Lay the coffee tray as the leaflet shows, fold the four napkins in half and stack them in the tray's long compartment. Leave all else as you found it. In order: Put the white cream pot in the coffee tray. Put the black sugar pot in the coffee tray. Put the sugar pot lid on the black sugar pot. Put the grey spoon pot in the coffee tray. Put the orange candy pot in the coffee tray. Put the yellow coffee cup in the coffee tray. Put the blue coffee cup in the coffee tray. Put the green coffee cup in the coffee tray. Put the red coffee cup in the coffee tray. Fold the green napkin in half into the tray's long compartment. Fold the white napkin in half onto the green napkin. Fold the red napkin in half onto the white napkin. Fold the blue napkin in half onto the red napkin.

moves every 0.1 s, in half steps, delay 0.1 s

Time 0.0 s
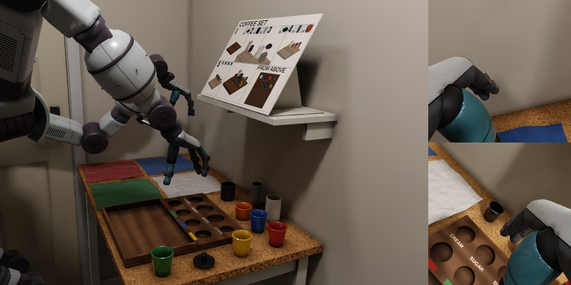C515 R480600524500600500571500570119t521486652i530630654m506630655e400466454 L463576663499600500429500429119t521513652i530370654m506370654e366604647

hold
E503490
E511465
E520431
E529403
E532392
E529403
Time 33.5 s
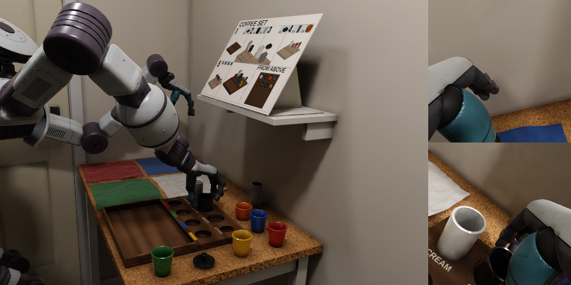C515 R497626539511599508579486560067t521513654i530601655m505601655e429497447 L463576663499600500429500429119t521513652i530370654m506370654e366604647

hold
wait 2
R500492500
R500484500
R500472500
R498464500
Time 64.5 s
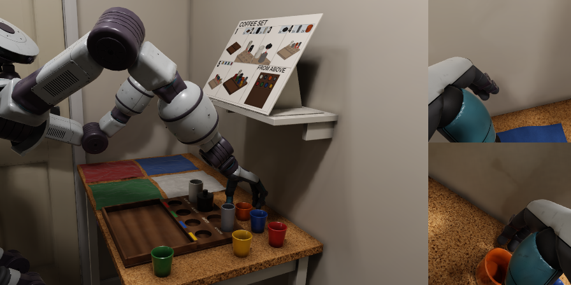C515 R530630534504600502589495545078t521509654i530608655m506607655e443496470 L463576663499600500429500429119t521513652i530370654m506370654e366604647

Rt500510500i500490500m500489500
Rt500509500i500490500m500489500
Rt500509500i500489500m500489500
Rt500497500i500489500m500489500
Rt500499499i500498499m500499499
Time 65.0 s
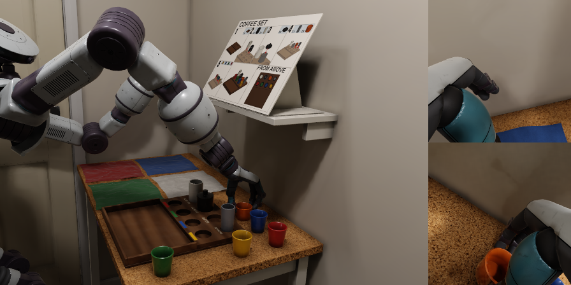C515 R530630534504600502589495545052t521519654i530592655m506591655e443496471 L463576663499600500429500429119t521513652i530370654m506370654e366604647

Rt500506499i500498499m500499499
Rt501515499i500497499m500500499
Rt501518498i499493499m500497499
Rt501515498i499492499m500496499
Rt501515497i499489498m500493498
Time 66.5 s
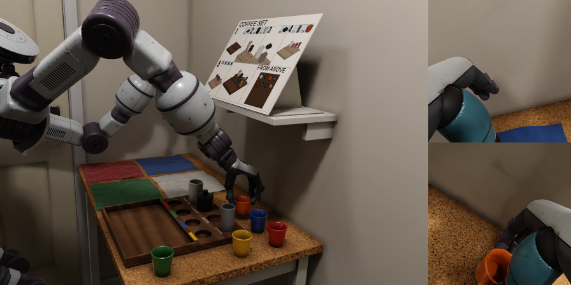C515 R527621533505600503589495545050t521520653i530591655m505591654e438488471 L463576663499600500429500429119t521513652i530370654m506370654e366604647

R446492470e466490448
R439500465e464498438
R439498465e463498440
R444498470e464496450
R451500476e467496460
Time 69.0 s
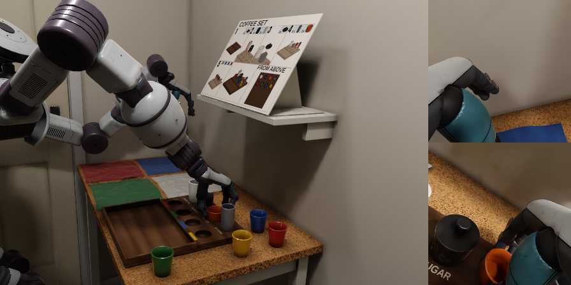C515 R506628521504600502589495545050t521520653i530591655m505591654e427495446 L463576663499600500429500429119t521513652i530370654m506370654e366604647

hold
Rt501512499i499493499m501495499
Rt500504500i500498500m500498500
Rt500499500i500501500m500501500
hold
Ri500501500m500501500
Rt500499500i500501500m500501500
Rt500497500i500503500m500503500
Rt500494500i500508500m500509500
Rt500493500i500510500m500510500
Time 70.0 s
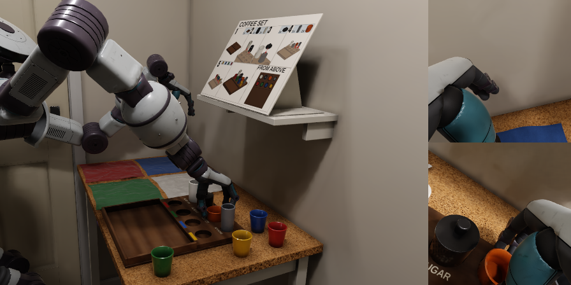C515 R506628521504600502589495545057t521517653i530595655m505594655e427495446 L463576663499600500429500429119t521513652i530370654m506370654e366604647

Rt500496500i500507500
Rt500499500
hold
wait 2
R500494500t500497500i500504500m500503500
R500484500t500494500i500507500m500507500
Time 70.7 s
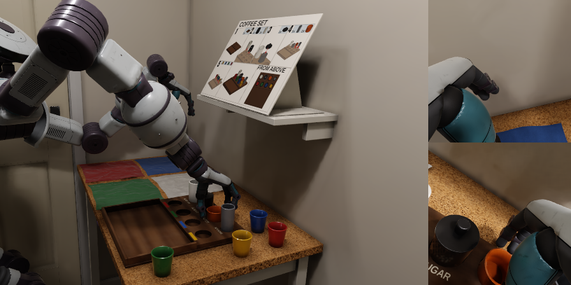C515 R506628521504600502589495545071t521512653i530603655m505603655e427495446 L463576663499600500429500429119t521513652i530370654m506370654e366604647

R500472500
R500462500e482458522
R500452498e477448531
R501446494e474440537
R506442481e468434540
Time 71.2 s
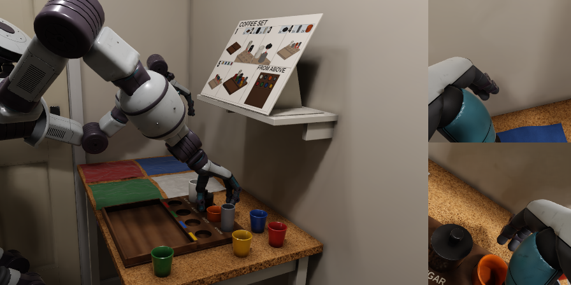C515 R506619521504600502589495545083t521506653i530610655m505610655e422484452 L463576663499600500429500429119t521513652i530370654m506370654e366604647

R510442469500498500500e466436540
R515452454500490500500e469450530
R520466445502480498500e478470517
R523484439502472498500e490492501
R525494437502468498500e499508490
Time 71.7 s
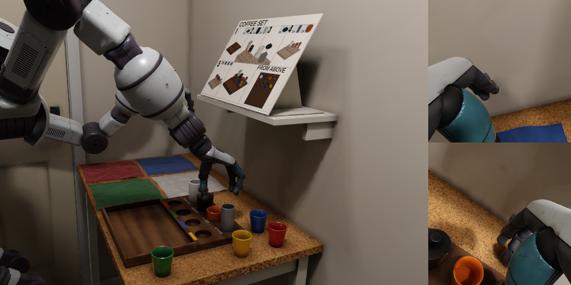C515 R509607511506600504585493553083t521506653i530610655m505610655e415474457 L463576663500600500429500429119t521513652i530370654m506370654e366604647

R523500439502466500500
R523500441504466498500
R524498445502466498500
R522500447502468498500
R522502449502472498500
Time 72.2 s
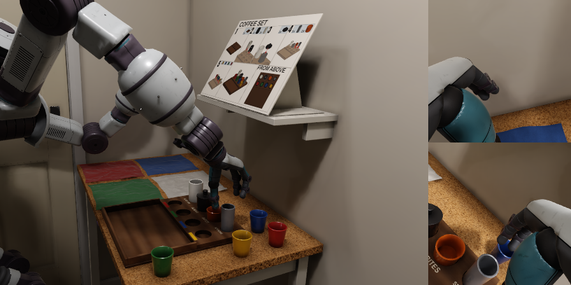C515 R515606497506600507565491575083t521506653i530610655m505610655e418480453 L463576663500600500429500429119t521513652i530370654m506370654e366604647

R518508452502478500500
R519516455502486500500
R519524459500494500500
R520530461
R520530463
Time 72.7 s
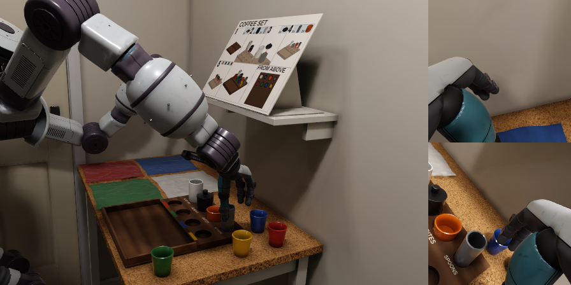C515 R520610485506599509554489584083t521506653i530610655m505610655e422488448 L463576663500600500429500429119t521513652i530370654m506370654e366604647

R518528468
R515524472
R512518478
R508512485
R503506492
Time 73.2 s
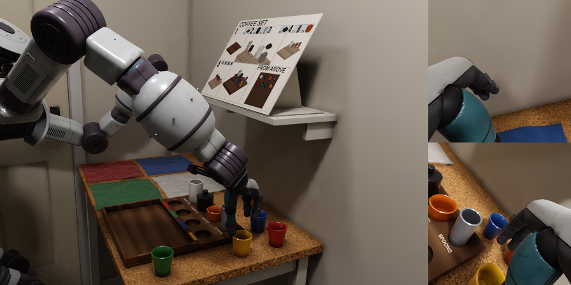C515 R524616478505599509554489583083t521506653i530610655m505610655e425494446 L463576663499600500429500429119t521513652i530370654m506370654e366604647

hold
hold
hold
R500508500
R500516500
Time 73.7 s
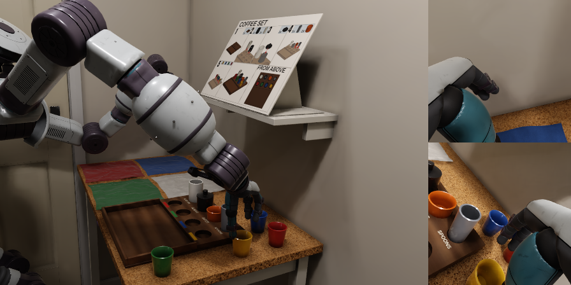C515 R524616478506599509554490583083t521506653i530610655m505610655e425494446 L463576663499600500429500429119t521513652i530370654m506370654e366604647

R500526500
R500532500
R500536500
R500534500
R500526500
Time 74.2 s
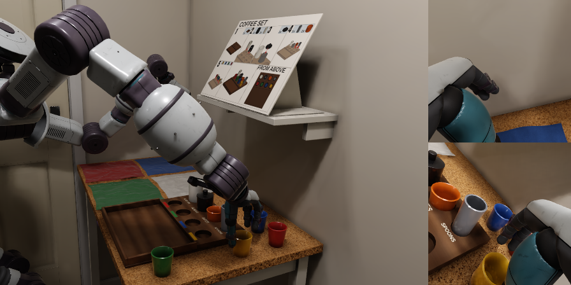C515 R524624478505599509554490583083t521506653i530610655m505610655e427499444 L463576663499600500429500429119t521513652i530370654m506370654e366604647

R500520500
R500510500
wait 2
Rt500502500i500499500m500498500
Rt500505500i500496500m500495500
Rt500508500i500492500m500491500
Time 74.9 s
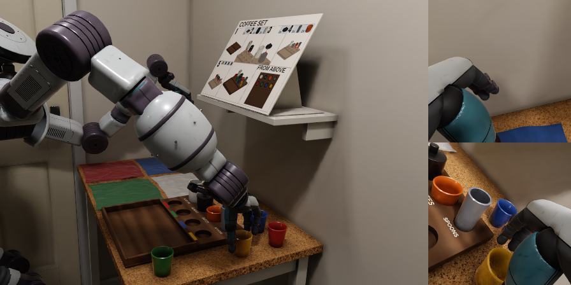C515 R524627478506599509554490583083t521507653i530610655m505610655e428501443 L463576663499600500429500429119t521513652i530370654m506370654e366604647

Rt500510500i500490500m500490500
Rt500510500i500489500m500489500
Rt500510500i500489500m500489500
Rt500509500i500489500m500489500
Rt500509500i500489500m500489500
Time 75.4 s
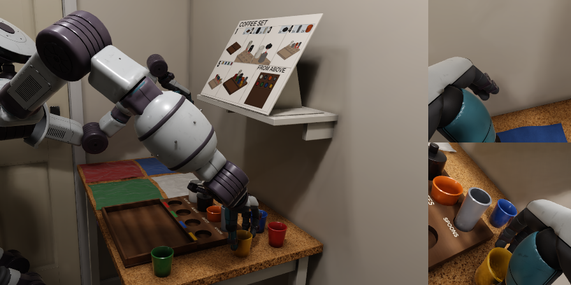C515 R524627478506599509554490583052t521521653i530594655m505593655e428501443 L463576663499600500429500429119t521513652i530370654m506370654e366604647

Rt500499500i500499500m500499500
Rt501505499i499497499m501500499
Rt501511498i499495498m501499498
Rt501515497i499492498m500497498
Rt501513498m500496499
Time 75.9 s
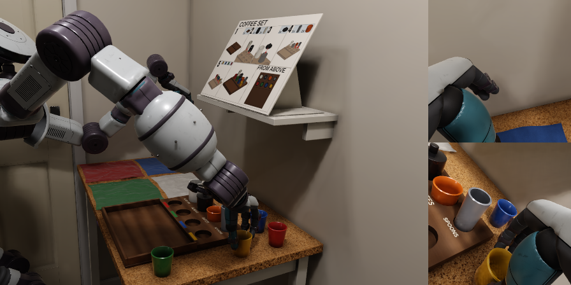C515 R524627478506599509554490583048t522522653i530591655m506591654e428501443 L463576663499600500429500429119t521513652i530370654m506370654e366604647

Rt500514498i500489498m500494499
hold
hold
hold
R498492500
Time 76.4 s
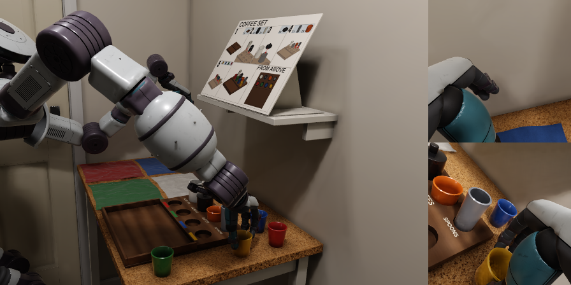C515 R524627478506599509554490583047t521522653i530591654m506590654e428501443 L463576663499600500429500429119t521513652i530370654m506370654e366604647

R496482498
R494470497
R489462495
R477464495500496500500
R461470493500490500500
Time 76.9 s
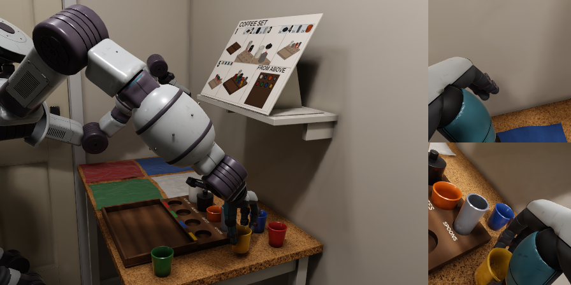C515 R522621477506599509554490583047t521522653i530590654m506590654e424495444 L463576663499600500429500429119t521513652i530370654m506370654e366604647

R442480489500484500500
R430488486500478502500
R422492487500476502500
R423494493500476502500
R434496518500476502500
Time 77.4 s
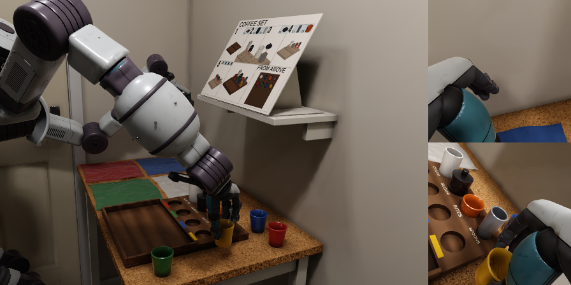C515 R509617474505599509542490590047t521522653i530590654m506590654e418490441 L463576663499600500429500429119t521513652i530370654m506370654e366604647

R449500544500476502500
R463502561500480502500
R471502562500482502500
R476502555500484502500
R485504546500488500500
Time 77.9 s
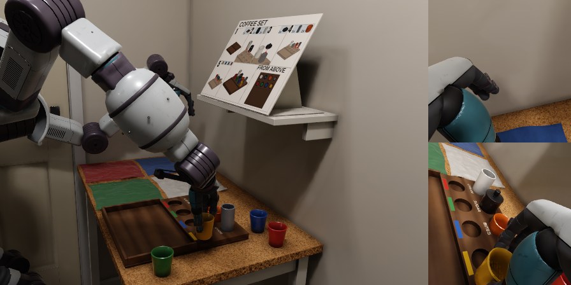C515 R495617485502599510524490597047t521522653i530590654m506590654e415487443 L463576663499600500429500429119t521513652i530370654m506370654e366604647

R499506538500492500500
R510508531
R513514521
R509514511502500500500
R505508505
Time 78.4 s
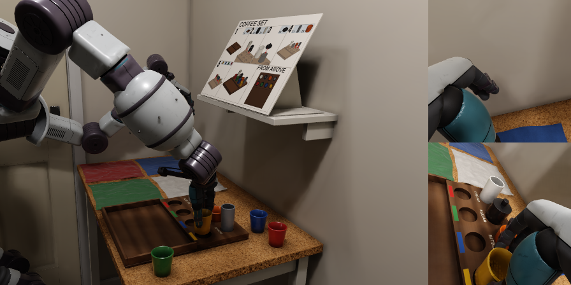C515 R496619493502600510519490598047t521522653i530590654m506590654e419488445 L463576663499600500429500429119t521513652i530370654m506370654e366604647

R500502502
hold
hold
hold
R500504500
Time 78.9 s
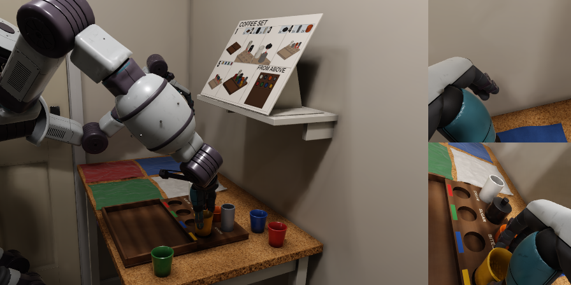C515 R496620494502599510519489598047t521522653i530590654m506590654e419489444 L463576663499600500429500429119t521513652i530370654m506370654e366604647

R500508500
R500512500
R500512500
R500512500
R500512500
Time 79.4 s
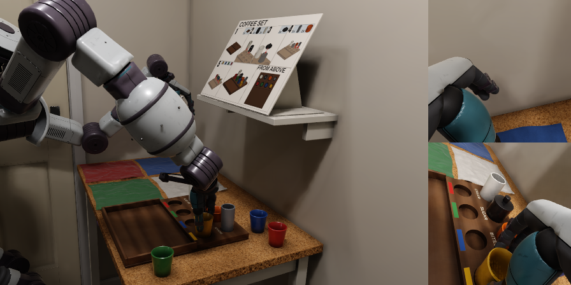C515 R496623494502599511519489598047t521522653i530590654m506590654e420491443 L463576663499600500429500429119t521513652i530370654m506370654e366604647

R500512500
R498510500
hold
hold
hold
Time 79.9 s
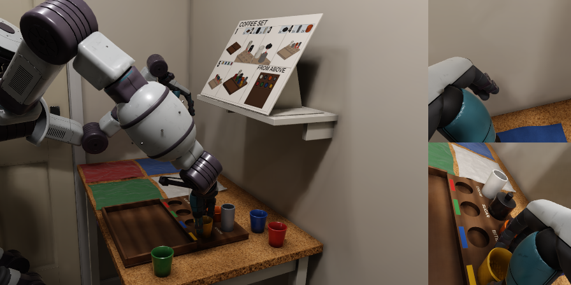C515 R496625494502599511519489598047t521522653i530590654m506590654e421492443 L463576663499600500429500429119t521513652i530370654m506370654e366604647

R500500500t500511498i500493499m500496499
Rt500504500i500498500m500499500
Rt500499500i500501500m500501500
hold
Ri500501500m500501500
Rt500499500i500501500m500501500
Rt500497500i500503500m500503500
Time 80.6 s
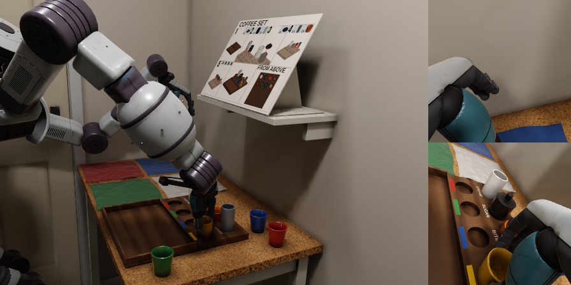C515 R496625494502599510519489598051t521520653i530593655m505592655e421493443 L463576663499600500429500429119t521513652i530370654m506370654e366604647

Rt500493500i500507500m500509500
Rt500495500m500508500
Rt500498500m500505500
Rt500501500
hold
Ri499500500
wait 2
R500492500
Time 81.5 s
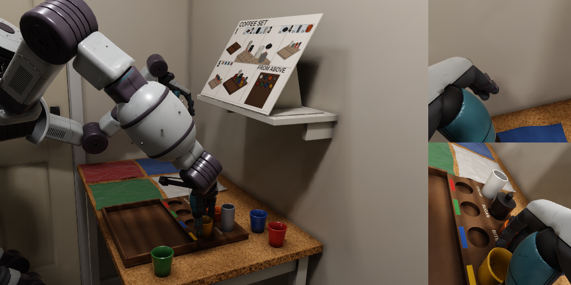C515 R496625494502599511519489598063t521516653i530599655m505600655e421493443 L463576663499600500429500429119t521513652i530370654m506370654e366604647

R500482500
R500470500
R500460500
R504452502
R510448503
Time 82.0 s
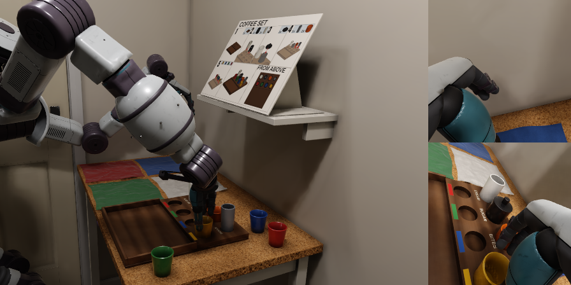C515 R496618494502599510519489598063t521516653i530599655m505600655e418487445 L463576663499600500429500429119t521513652i530370654m506370654e366604647

R521444508500502500500
R536446512500506500500t500499500i500502500m501502500
R555466522500516500500t500495500i500505500m501505500
R574490531500526500500t500492500i500509500m500508500
R585504536502530500500t500492500i500508500m500507500
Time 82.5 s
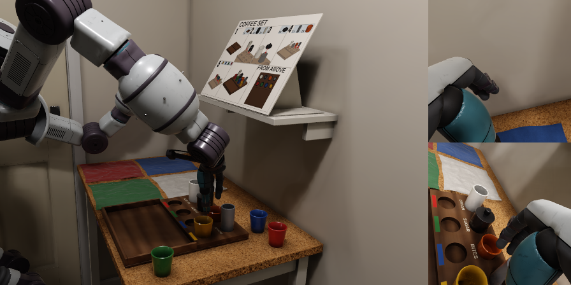C515 R505607497503599510526489596069t521513653i530603655m506603655e420483451 L463576663500600500429500429119t521513652i530370654m506370654e366604647

R589506536502532500500
R585506534502532498500m500502500
R580506533502532498500
R572506530502528498500
R563510525500522498500
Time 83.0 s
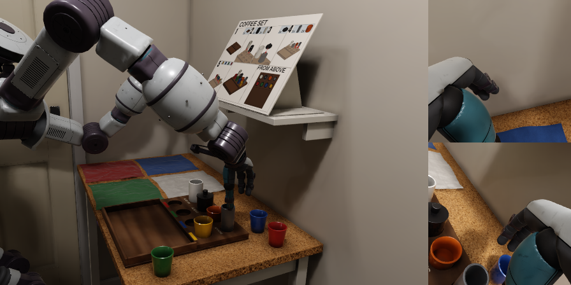C515 R525608506505599510550489586081t521507653i530609655m506609655e429488458 L463576663499600500429500429119t521513652i530370654m506370654e366604647

R551520522500514498500
R543530519
R534534516
R530528513
R521522510
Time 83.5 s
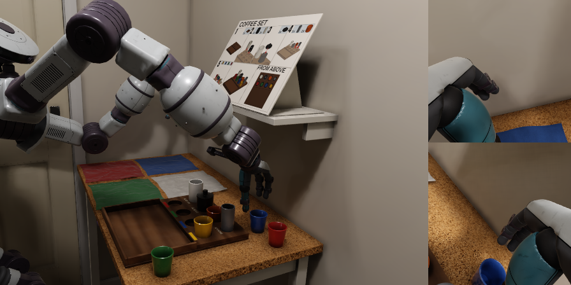C515 R537614511506599510557489582082t521507653i530609655m506609655e437494463 L463576663499600500429500429119t521513652i530370654m506370654e366604647

R513514507
R507508505
hold
hold
hold
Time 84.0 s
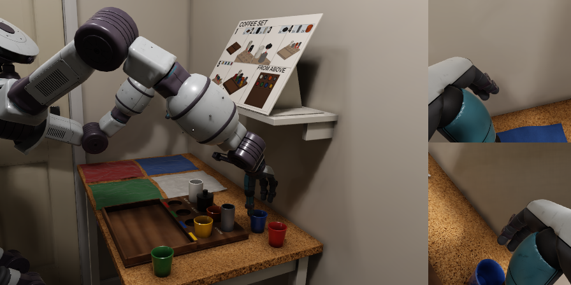C515 R540616513506599510557488582082t521507653i530609655m506609655e439497463 L463576663499600500429500429119t521513652i530370654m506370654e366604647

R500508500
R500516500
R502526500
R502530500
R500534500
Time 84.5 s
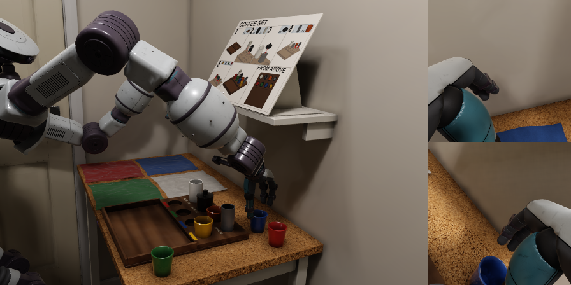C515 R540621513506599510557488582082t521507653i530609655m506609655e441500462 L463576663499600500429500429119t521513652i530370654m506370654e366604647

R500534500
R500528500
R500520500
hold
hold
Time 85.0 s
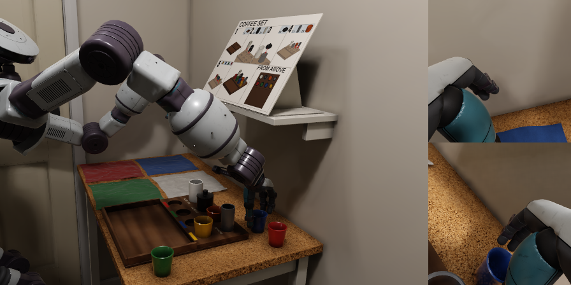C515 R540627513506599510557488582082t521507653i530609655m506609655e442504460 L463576663499600500429500429119t521513652i530370654m506370654e366604647

hold
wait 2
Rt500503500i500497500m500497500
Rt500507500i500493500m500493500
Rt500510500i500490500m500490500
Rt500511500i500489500m500489500
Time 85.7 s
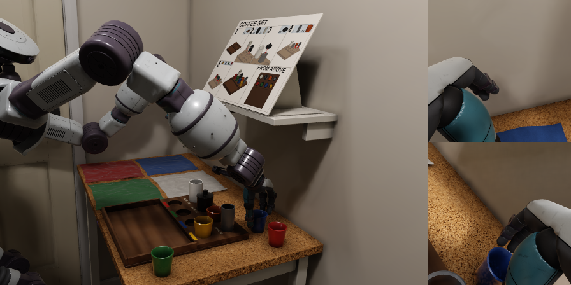C515 R540627513506599510557488582069t521513653i530603655m506603655e442504460 L463576663499600500429500429119t521513652i530370654m506370654e366604647

Rt500510500i500489500m500489500
Rt500509500i500489500m500489500
Rt500509500i500489500m500489500
Rt501500500i500499500m500500499
Rt501506499i500497499m500501499
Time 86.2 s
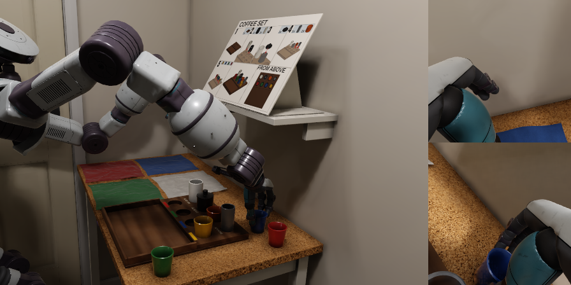C515 R540626513506599510557488582050t521520654i530591655m506590655e442504460 L463576663499600500429500429119t521513652i530370654m506370654e366604647

Rt501512498i500495499m500500499
Rt501513498i500492498m500497499
Rt501515498i500489498m500493499
Rt501514498i500488498
hold
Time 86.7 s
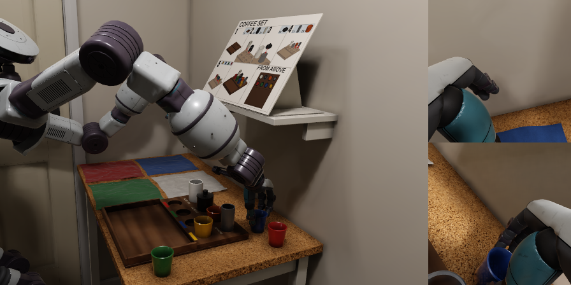C515 R540627513506599510557488582048t521522653i530591654m506590654e442504460 L463576663499600500429500429119t521513652i530370654m506370654e366604647

hold
R498494500
R496484502
R493472505
R489466509
R484462516
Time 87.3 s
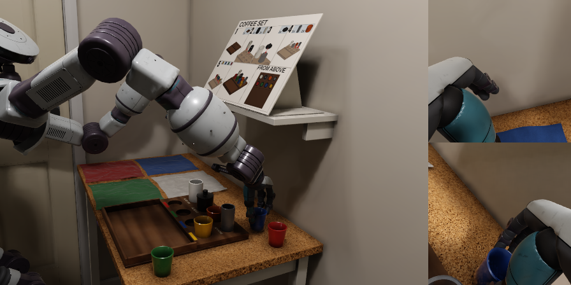C515 R539623513506599510557488582048t521522653i530591655m506590655e440501461 L463576663499600500429500429119t521513652i530370654m506370654e366604647

R477462527
R466466540
R459468549
R454470556
R450470552
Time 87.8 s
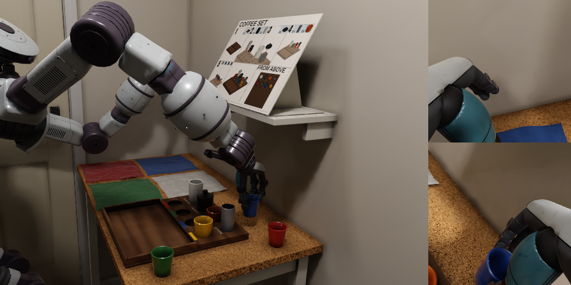C515 R531615522507599510557488581048t521522653i530591655m506590655e435491463 L463576663499600500429500429119t521513652i530370654m506370654e366604647

R439476529500492500500
R427484499500482500500
R420494473502476500500
R417496463502476502500
R417498461500474502500
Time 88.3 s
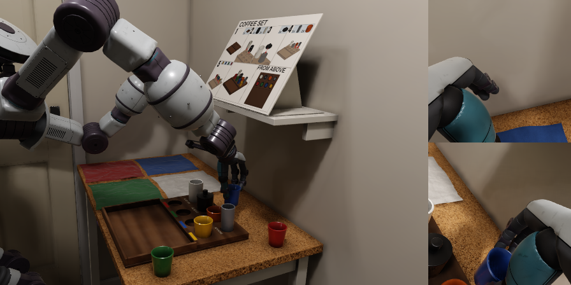C515 R515611524507599511547487587048t521522653i530591655m506590655e426485456 L463576663499600500429500429119t521513652i530370654m506370654e366604647

R419498463500474502500
R423498465500476502500
R430500466500478502500
R438506469498480502500
R446516472498484502500
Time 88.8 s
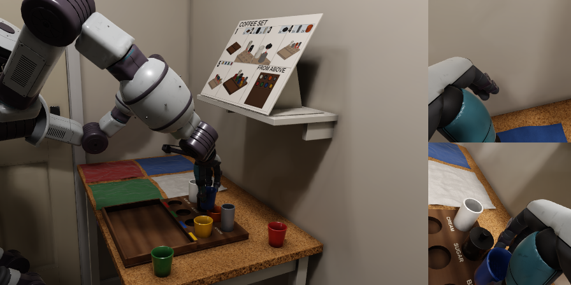C515 R497610517505599512531487594048t521522653i530591655m506590655e418483449 L463576663499600500429500429119t521513652i530370654m506370654e366604647

R459524479498488502500
R470530485500490502500
R483532490
R491530495
R498524498
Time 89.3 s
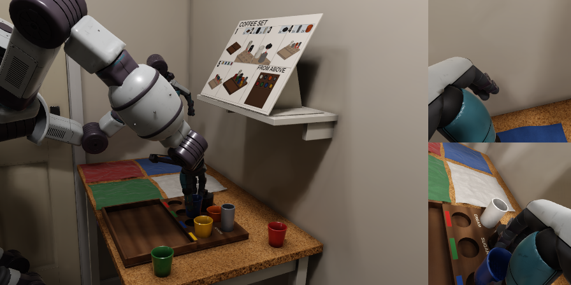C515 R487617512503599512521488597048t521522653i530591655m506590655e416486444 L463576663499600500429500429119t521513652i530370654m506370654e366604647

R500520500
hold
hold
R500498500
hold
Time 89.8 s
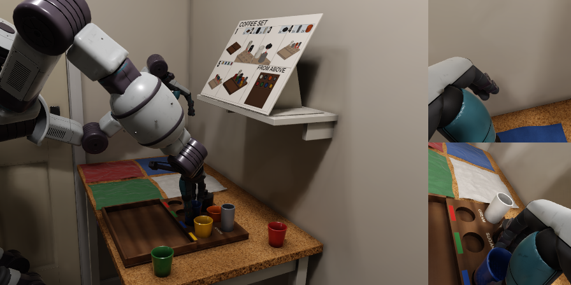C515 R487620512502599512521488597048t521522653i530591655m506590655e417488444 L463576663499600500429500429119t521513652i530370654m506370654e366604647

hold
R500504500
R500508500
R500512500
R500514500
R500514500
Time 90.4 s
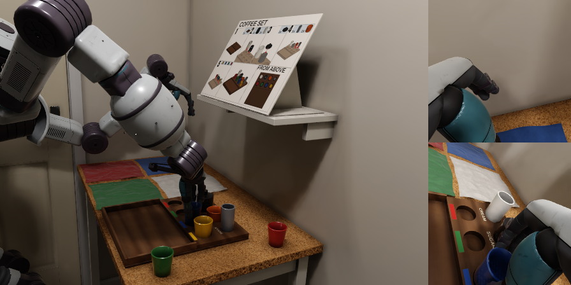C515 R487622512502599512521488597048t521522653i530591655m506590655e418489443 L463576663499600500429500429119t521513652i530370654m506370654e366604647

R500512500
R500510500
R500510500
hold
hold
